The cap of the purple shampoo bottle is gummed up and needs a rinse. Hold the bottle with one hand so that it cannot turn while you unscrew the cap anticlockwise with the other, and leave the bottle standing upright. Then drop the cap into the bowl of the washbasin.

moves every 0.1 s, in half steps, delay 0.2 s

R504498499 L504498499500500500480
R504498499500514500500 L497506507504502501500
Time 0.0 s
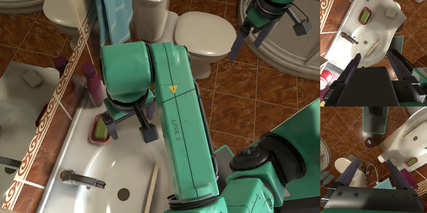C565 R566629354500600500416500446080e635584370 L494634301500600500584500554080e528593237

R502500500500534500500 L487520516511506504500
R502500498500560500500 L476534528519510507500
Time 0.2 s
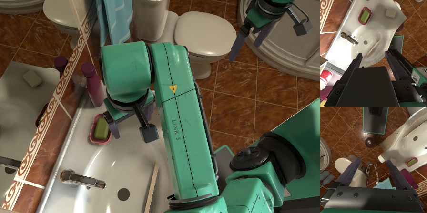C565 R566629354500600500415500447080e635584370 L494634301500600500584500554061e528593238

R502498498500586500500e507484483 L468544538526514508500
R504498499500598500500 L465550543528514507500
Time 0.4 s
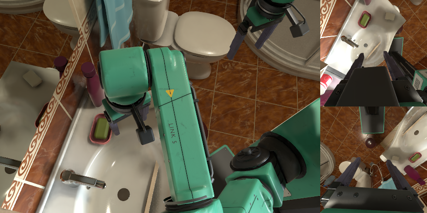C565 R566629354500600500407500463080e636584369 L492637304498600506586498552060e527595237

R504498499500600502500 L465552543530514509500
R504500499500600502500e508480474 L465552545530516511500
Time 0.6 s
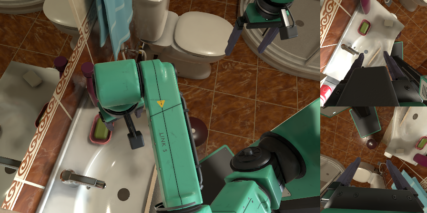C565 R566629354500600500400500498080e636582367 L488642308497599516588496546060e525599235

R504500499500602500500 L465550546530516511500
R504498499500602500500e500492488 L463550545530514509500
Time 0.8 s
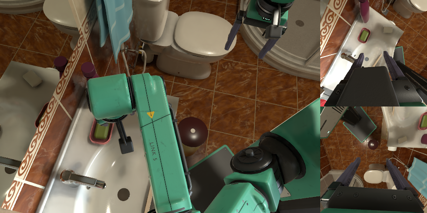C565 R566629354500600500410500544080e638579364 L482650314495595530592493539060e523605233

R502498500500600500500e500498498 L461550543530514509500
R502498502500600500500e498500500 L463550545530516511500
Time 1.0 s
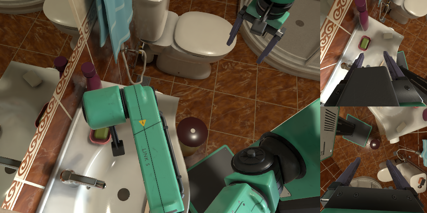C565 R566629354500600500434500575080e638578362 L478656319494591541594492533060e522608232

R502498502500602500500e498502502 L463548545530514511500
R504500499500602500500e498502502 L463548543530514511500
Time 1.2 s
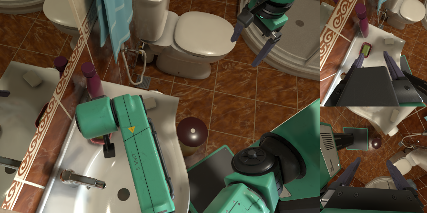C565 R566629354500600500459500591080e638578362 L475660323494587548596491528060e521609232

R504500497502602500500e500500500 L463548543530514511500
R504498497502602500500e498500500 L465548543530514509500
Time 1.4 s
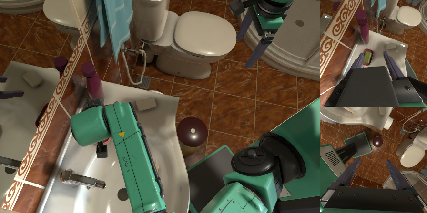C565 R566629354500600500497500600080e638578362 L471666328494581558597492521060e519612233

R502498500500600500500e500500500 L464548541530514509500
R502498502500600500500e500500500 L462548541530514511500
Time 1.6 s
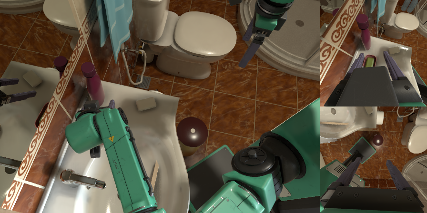C565 R566629354500600500544500590080e638578362 L465673335496572569599493513060e514618236

R504498499500602500500e498502502 L464546541530514509500
R504500499500592500500 L470540536526512508500
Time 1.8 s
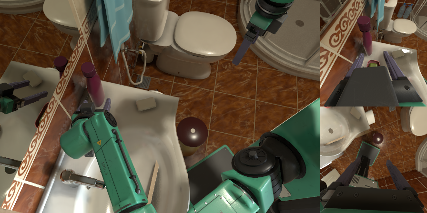C565 R566629354500600500568500573080e638578362 L462677338498566575600495508060e513620237

R504500499500576500500e498500500 L476532528522508508500
R504498497500550500500 L486520515513504506500
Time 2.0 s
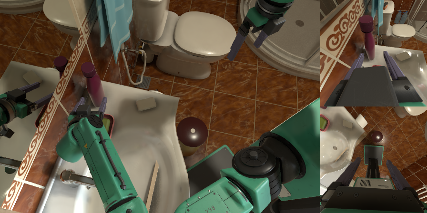C565 R566629354500600500594500535080e638578362 L457684344501555583600498501060e508628243

R506498499500522500500 L497506505507502503500
R506498499 L502498500
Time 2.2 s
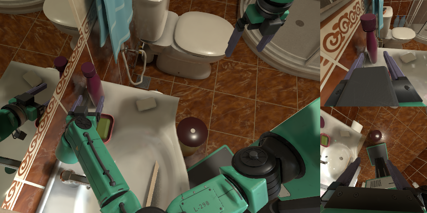C565 R566629354500600500598500518080e638578362 L456686345501551586600500499060e507630245

hold
hold
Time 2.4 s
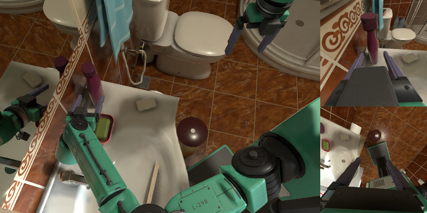C565 R566629354500600500599500513080e638578362 L455687346502549587600500498060e506631246

hold
hold
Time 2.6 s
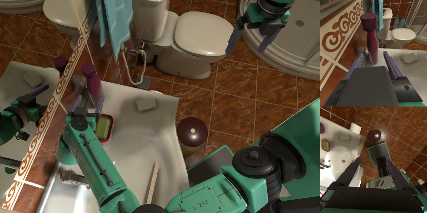C565 R566629354500600500599500513080e638578362 L455686346501549587600501498060e506631246

L504496497
R506498499
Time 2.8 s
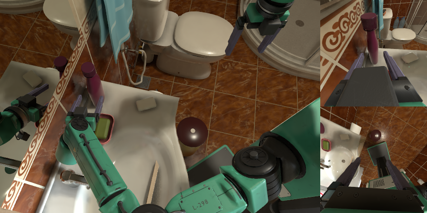C565 R566629354500600500599500513080e638578362 L455687346501549587600500498060e506631246

hold
hold
